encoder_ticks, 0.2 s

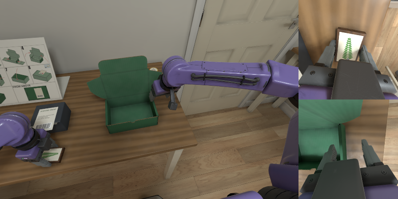R joints 111 50 71 115 -74 -79 82, 528 -146 105, 37 11 -92, 14 -99 -6, 64. L joints 101 82 69 126 -65 -97 -25, 397 321 13, 0 0 -100, -99 15 0, 60. Torso joints 657. Base. Camera 126 -16 570, 64 -13 -76, -21 -98 0
3305,2615,2861,3353,1201,1153,2978,64,3197,2980,2835,3480,1308,942,1761,60,657,0,0,2048

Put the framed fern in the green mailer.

3305,2615,2861,3353,1201,1153,2978,64,3199,2980,2836,3480,1309,940,1761,55,657,0,0,2048
